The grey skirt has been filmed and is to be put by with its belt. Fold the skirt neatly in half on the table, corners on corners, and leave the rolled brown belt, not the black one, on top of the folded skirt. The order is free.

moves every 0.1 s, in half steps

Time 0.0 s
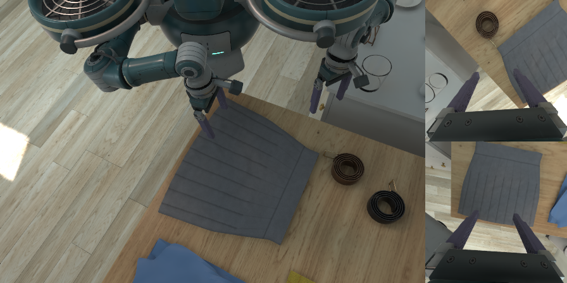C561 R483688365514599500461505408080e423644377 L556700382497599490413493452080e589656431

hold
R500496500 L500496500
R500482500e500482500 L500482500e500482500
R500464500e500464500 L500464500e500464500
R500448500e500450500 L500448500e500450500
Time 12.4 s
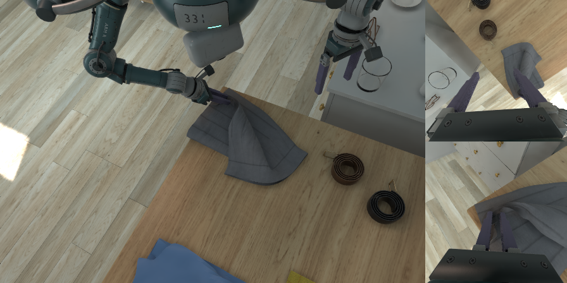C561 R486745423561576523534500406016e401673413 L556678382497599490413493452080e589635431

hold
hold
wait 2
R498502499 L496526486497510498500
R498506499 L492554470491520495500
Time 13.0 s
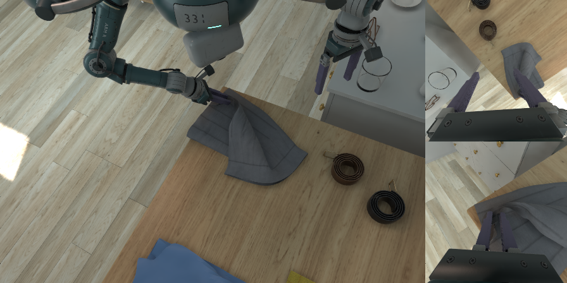C561 R486745422561576523534500406016e401673413 L556679381497599489412492453080e589635431

R498508499 L486582455487530495500e498506487
R500508500 L485590450485532494500e501502482
R500506500500500500497 L490566462487524495500e499506486
R500504500500500500509 Le497514494
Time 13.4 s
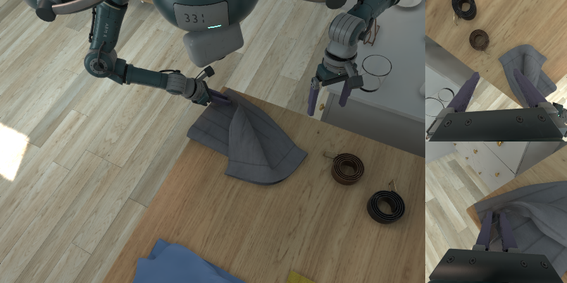C561 R486746422561576523534501406016e401673413 L554695373498598482405493471080e589635427

Le495526504
Le494532506
Le493534505
Le491538504
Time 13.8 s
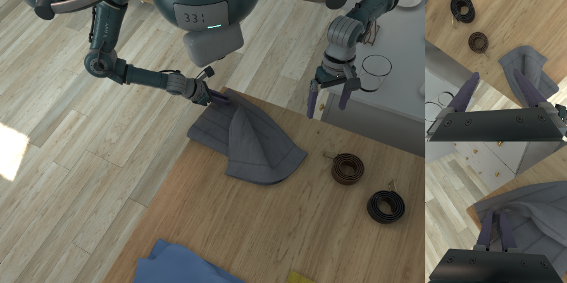C561 R486746422561576523534501406015e401673413 L554695372498598481404493472080e588640428

R500502500500500500492 L498514492498506499500e491534500
R500502500500500500492 L491552472493518496500e495518488
R500500500500500500492 L483584458485530494500e496510479
R500500500500500500494 L478596458482538492500e492518482
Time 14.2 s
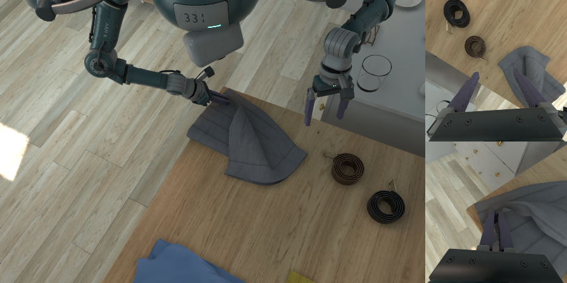C561 R486746422561576523534501406006e401673413 L552703368498597477402494482080e587644426

L472592468482540492500
L467582481482540492500
L461578496481540494500
L455568514480538498500
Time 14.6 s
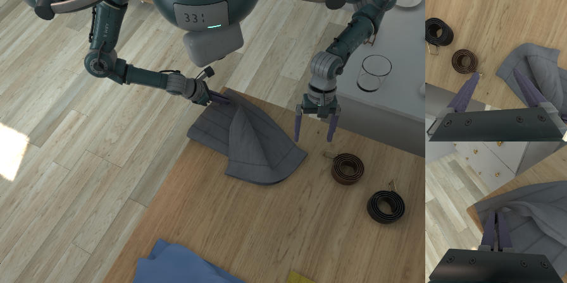C561 R486746422561576523534501406005e401673413 L547720364496594467400499508080e583653426

L448560530482538503500
L442550550482538508500
L437542566482540508500
L430532582483540509500e492504558
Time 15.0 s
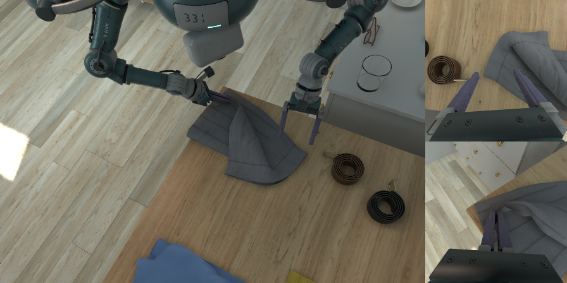C561 R486746422561576523534501406005e401673413 L536730372484589458406498533080e582655434

L427526592483538509500
L426522598484538507500
L426520601484538507500
L428520597484538507500e480502555
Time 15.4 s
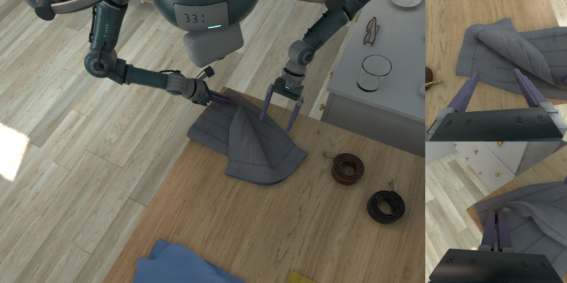C561 R486746422561576523534501406005e401673413 L522735391468583455418499557080e579656447

L439528587486532508500e479506541
L457544559491522504500e477520524
L478552531496512502500
L492548509
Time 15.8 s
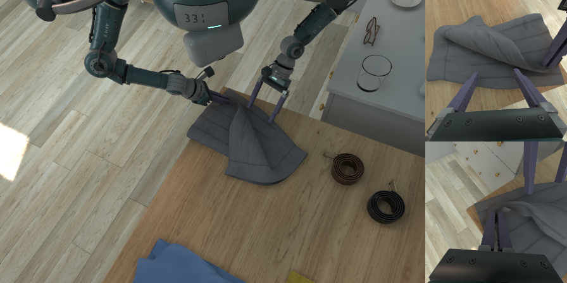C561 R486746422561576523534501406005e401673413 L513742403458579455428500569080e574660453

L499536502
L501526498
L501518498
L502512501
